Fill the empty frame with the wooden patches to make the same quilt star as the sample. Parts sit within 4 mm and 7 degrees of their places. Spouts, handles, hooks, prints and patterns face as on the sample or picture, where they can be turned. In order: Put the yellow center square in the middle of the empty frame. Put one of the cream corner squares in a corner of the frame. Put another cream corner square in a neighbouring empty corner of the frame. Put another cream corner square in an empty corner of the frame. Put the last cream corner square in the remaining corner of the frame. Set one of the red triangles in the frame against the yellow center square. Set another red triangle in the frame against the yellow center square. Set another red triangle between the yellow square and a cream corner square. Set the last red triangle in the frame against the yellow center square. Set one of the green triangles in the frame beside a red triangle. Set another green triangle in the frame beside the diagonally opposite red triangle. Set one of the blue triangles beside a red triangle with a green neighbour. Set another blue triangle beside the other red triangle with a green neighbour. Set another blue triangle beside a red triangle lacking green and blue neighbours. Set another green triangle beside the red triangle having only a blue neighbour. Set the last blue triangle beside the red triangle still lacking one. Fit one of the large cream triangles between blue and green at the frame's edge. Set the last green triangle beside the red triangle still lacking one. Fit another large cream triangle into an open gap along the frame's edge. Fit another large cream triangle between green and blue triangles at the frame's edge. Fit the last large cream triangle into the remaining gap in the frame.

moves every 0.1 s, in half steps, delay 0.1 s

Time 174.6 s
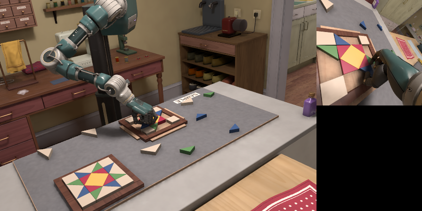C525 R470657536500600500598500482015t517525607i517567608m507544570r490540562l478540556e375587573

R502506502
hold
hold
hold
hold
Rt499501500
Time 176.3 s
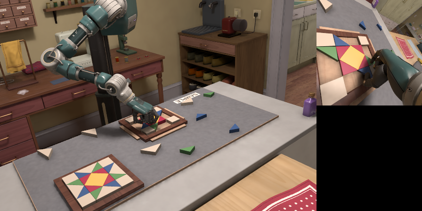C525 R470657536500600500598500481020t517522606i517571607m507544574r490540564l478540558e375588573

R585488529500530500500l500499501
R597492532500532500500
R603494533500532500500e602592541
R605498533498534500500e613586545
R605500533498534500500e619574545
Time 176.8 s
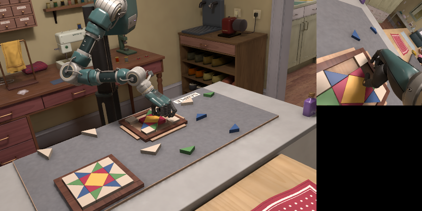C525 R493653544500600500590500457022t517521607i517573608m507544574r490540566l478539559e393608581

R605504533500532500500
R603506533500532500500
R595508532500534502500e606528523
R585510529498534502500e587514499
R568512521498532500500e570506491
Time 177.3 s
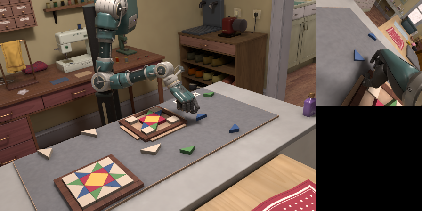C525 R519654553500600501573501432022t517521607i517573608m507544574r490540566l478539559e423622592

R550516516500530498500e555504495
R529516514500524500500e535500496
R511514507498516500500e517498494
R501508504498508500500e505500495
hold
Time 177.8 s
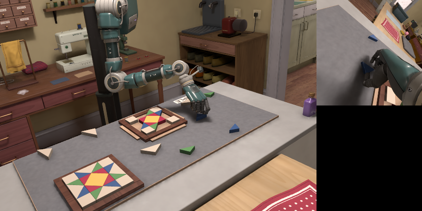C525 R531658556500600500556500417022t517521607i517573608m507544574r490540566l478539559e435623591

hold
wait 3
R496498501
hold
R496498501
hold
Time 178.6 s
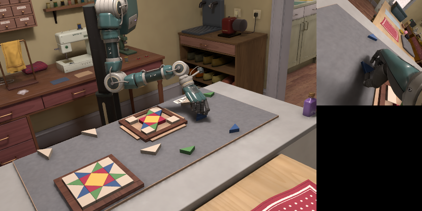C525 R531659556500600500555500416022t517521607i517573608m507544574r490540566l478539559e435623591

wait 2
R498506502
R498512502500498500500
R498514504
R498510504
R499506504
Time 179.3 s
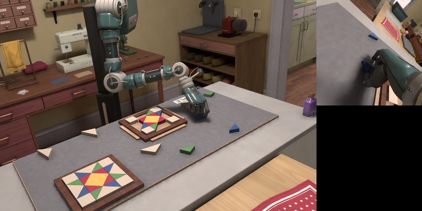C525 R531661556500600500555500417022t517521607i517573608m507544574r490540566l478539559e435623591

R500502502
hold
Rt500503500i500497500
Rt500505500i500495500
hold
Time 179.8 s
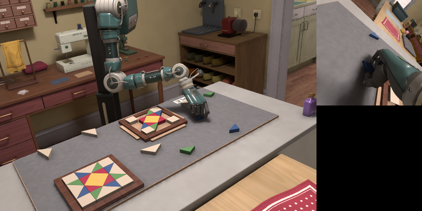C525 R531662556500600500555500417020t517523607i517571608m507544574r490540566l478539559e435623591

Ri500495500
Ri500495500
Rt500498500i500499500
Rt500499499i500499499m500500499r500500498l501500499
Rt500502499i500498499m500500497r500500497l501501498
Ri500497499
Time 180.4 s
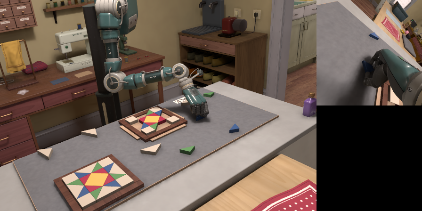C525 R531662556500600500555500417016t517524607i517567608m507544573r490540565l479539559e435623591

Rm500500497r500501498l500501498
Rr500501498
R498498502l500500499
R498492502
R498482502500502500500
R488466498500508500500
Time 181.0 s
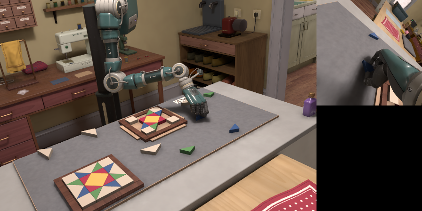C525 R530661556500600500555500417015t517525607i517567608m507544570r490541562l479540556e434623591

R472456494500516500500e491496491
R453460488500524500500e476494483
R438468484500532500500e469496488
R430478481500536500500
R426484481500536500500
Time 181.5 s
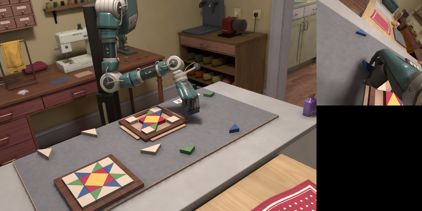C525 R520652553500600500538500407015t517525607i517567608m507544570r490541562l479540556e431623589

R426490481500536502500
R426494479500536502500e465496508
R426500479500536500500e459492493
R426504479500536500500e459490493
R434510482500536502500
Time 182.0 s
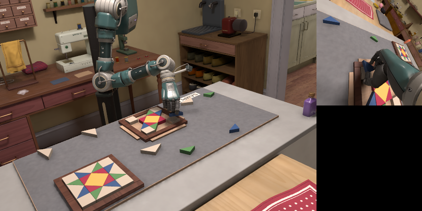C525 R502651546501600500507500400015t517525607i517567608m507544570r490541562l479540556e421622592

R445512485500534502500
R467516494500526500500e493500511
R484516498500518500500e496500498
R494510499e499498492
hold
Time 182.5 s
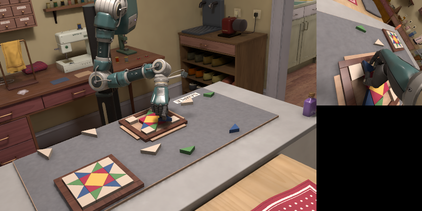C525 R492654543500600500483501401015t517525607i517567608m507544570r490541562l479540556e417621594

hold
R499500504
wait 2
R500504502
R500510502
R500512502
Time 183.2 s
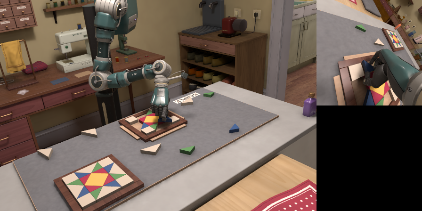C525 R492655543500600500483500401015t517525607i517567608m507544570r490541562l479540556e417621594

R499508504
R499504506
R499502508
hold
R497500508
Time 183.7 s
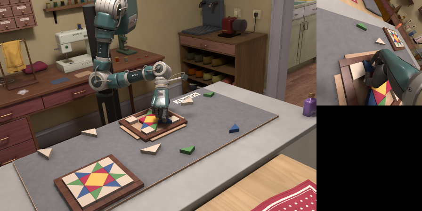C525 R492657544500600500483500401015t517525607i517567608m507544570r490541562l479540556e417621594

hold
R499502506
hold
R500504502
R500506502
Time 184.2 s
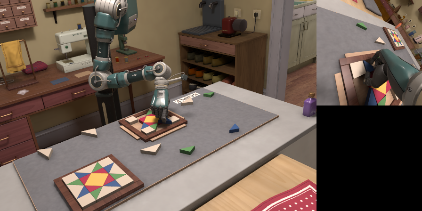C525 R492657545500600500483500401015t517525607i517567608m507544570r490541562l479540556e416621595

R500506502
R499504504
hold
hold
R500498502
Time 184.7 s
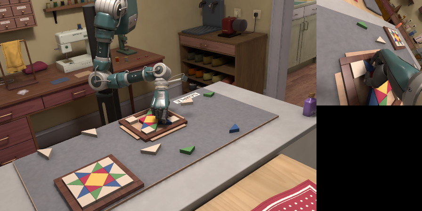C525 R491659545500600500483500401015t517525607i517567608m507544570r490541562l479540556e416621595

hold
R500498502498498500500
R500500502498496500500t499501499i500498499
R500500502i500499500
Rt500499500i500501500
Rt500498500i500501500
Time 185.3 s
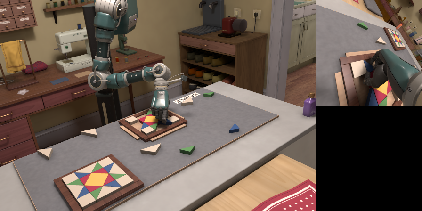C525 R492659545500600500485500401015t517525607i517567608m507544570r490541562l479540556e416621595

Rt500497500i500502499
Rt500499500i500503500m500500502r500500502l500500501
R500498502m500500503l500500502
R500490502m500500503r500500502
R500484498t500498500i500503500m500500502r500500502
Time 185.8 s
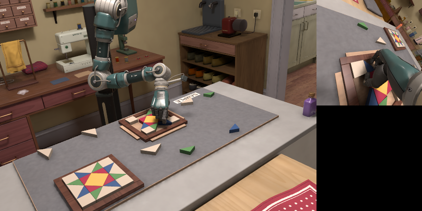C525 R492659545500600500485500401019t517523607i517570608m507544571r490541563l478540557e416621595

R506480483500496500500m500500502l500500501
R513480461500492500500
R520482436500488500500r500499501e517492446
R526488423500486500500l501499501e520490436
R531490411500484500500e525486433
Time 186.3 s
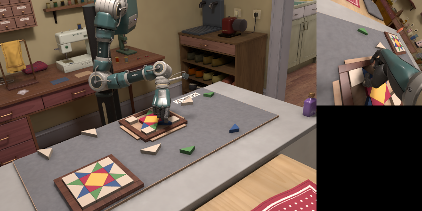C525 R494654537500600500490500401022t517521607i517573608m507544574r490541565l478540559e418621589

R532492407500482500500e526484435
R532496405500482500500e528480435
R532500405498484500500e528478437
R530500403498484498500
R530502405498484498500
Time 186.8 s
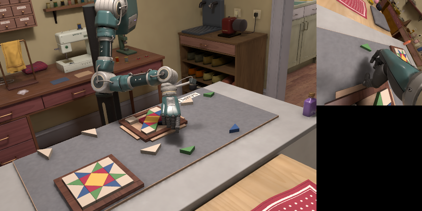C525 R503653513499600500505500400022t517521607i517573608m507544574r490540566l479539559e426616572

R529506413498484498500
R526510423498484500500
R520512438498482500500
R514514453498482500500
R509516475500488498500
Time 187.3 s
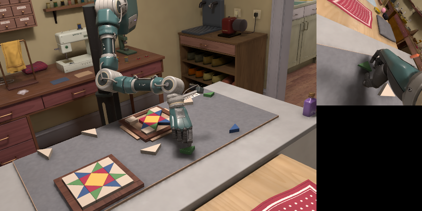C525 R511656491500600500519500402022t517521607i517573608m507544574r490540566l479539559e434610560

R503514490500492498500
hold
hold
hold
hold
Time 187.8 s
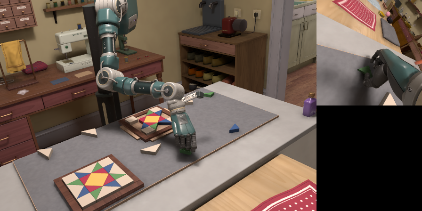C525 R512658487500600500526500403022t517521607i517573608m507544574r490540566l479539559e435609558

R499506504
R498514504
R498516504500498500500
R498512502
hold
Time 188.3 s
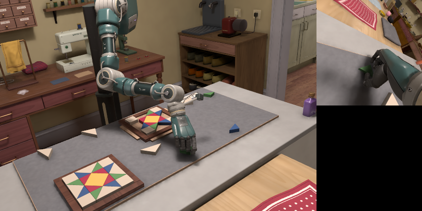C525 R512661487500600500527500404022t517521607i517573608m507544574r490540566l479539559e435609559

hold
hold
R499498504t500505500i500495500
hold
Ri500495500
Ri500495500
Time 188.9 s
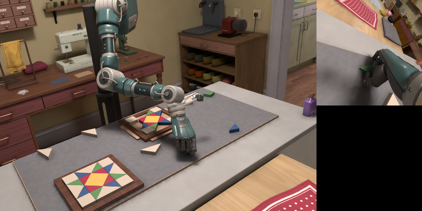C525 R512662487500600500527500404017t517524607i517569608m507544574r490540566l479539559e436609559

Rt501501500i501495500
Rt500498499i500498499
Rt500500499m500500498r500500498l500500498
Rt500503499i500497499m500500497r500500497
Rm500500497l500500498
Rm500500497r500501498l500501498
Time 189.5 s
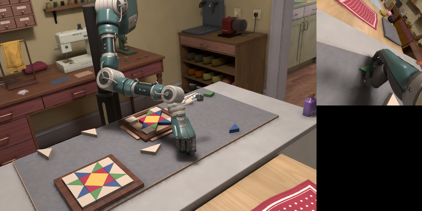C525 R512662487500600500527500404016t517525607i517566608m507544572r490540564l479539558e436609559

Rt500502499r500501498
hold
hold
R498492502
R498484504
R496470514498504500500
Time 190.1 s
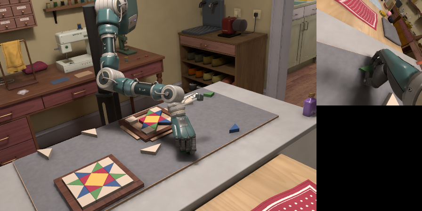C525 R512661487500600500527500404015t517525607i517567609m507544570r490541562l478540556e436609559

R490462529500508500500
R485462555500512500500
R479468574500514502500
R477476590500514502500e467520536
R474482597500514500500
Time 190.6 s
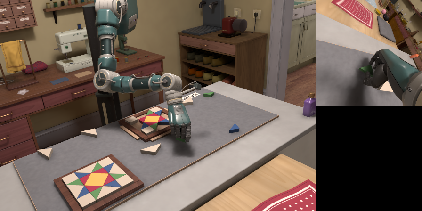C525 R509653499500600500518500402015t517525607i517567609m507544570r490541562l478540556e431612563

R473488601500514500500
R473490603502516500500
R473494603502516500500
R473498603500516500500
R471500603500514502500e475514555
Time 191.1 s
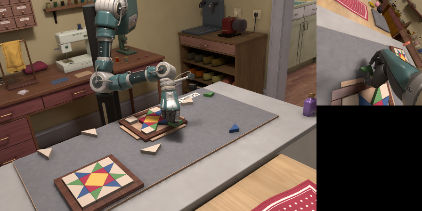C525 R501650524501600500505500400015t517525607i517567609m507544570r490541562l478540556e423618576

R473502601502514502500e477512554
R474504593502514500500e481510554
R477508586500516500500e487510557
R481512570500516500500e490508545
R487514555500514500500e493502523
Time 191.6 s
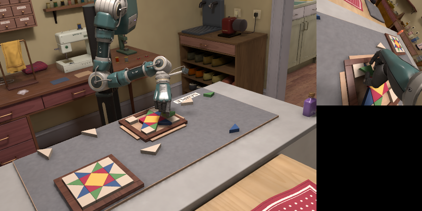C525 R495651548500600499491499400015t517525607i517567609m507544570r490541562l478540556e417621591

R492514533502510500500e494498501
R496512516502508502500e497496490
R499508506e499498492
Re501500496
R500500502
